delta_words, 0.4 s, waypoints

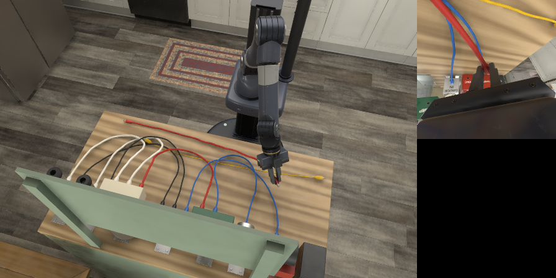R 251 1188 576, 19 84 -51, 94 0 35, 16. Base. Camera 1288, -1 84 54, 100 1 0

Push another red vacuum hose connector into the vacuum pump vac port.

R left 38 down 9 near 92 cw 28 tipleft 1 close 16
